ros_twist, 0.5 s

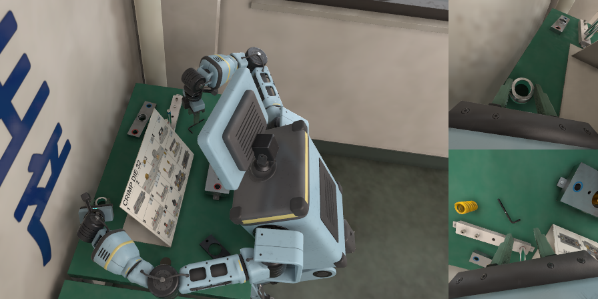R 420 -343 980, 0 0 -100, -56 83 0, 43. L 705 61 891, 19 -77 -61, -97 -25 2, 44. Base. Camera 242 733 2260, 2 -59 -81, -99 -12 6

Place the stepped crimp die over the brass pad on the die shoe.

right_twist: {linear: {x: 0.000, y: 0.000, z: 0.000}, angular: {x: 0.00, y: 0.00, z: 0.00}}
right_gripper: {position: 0.043}
left_twist: {linear: {x: -0.112, y: 0.145, z: 0.068}, angular: {x: 0.00, y: -0.02, z: -0.20}}
left_gripper: {position: 0.034}
cmd_vel: {linear: {x: 0.000, y: 0.000}, angular: {z: 0.000}}
